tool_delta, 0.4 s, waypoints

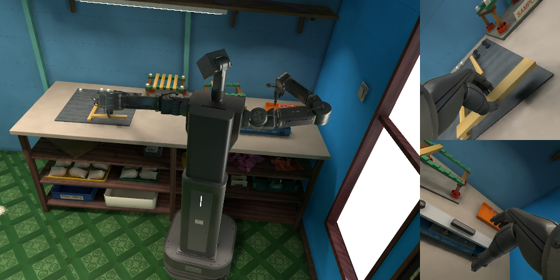R 472 908 1676, 0 100 0, 20 0 98, 81, tips 13 -10 103, 18 89 104, 3 90 105, -11 90 102, -24 88 86. L -547 1122 1710, 0 100 0, -5 0 -100, 19, tips 13 -23 105, 18 -55 106, 4 -54 105, -11 -53 103, -23 -51 92. Base. Camera 1184, 5 59 80, 100 -8 0

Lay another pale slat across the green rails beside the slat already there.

R500500500500500500500 L500501395501501500485t500491498i500505499m500503499r501503499l500501500 B500500500
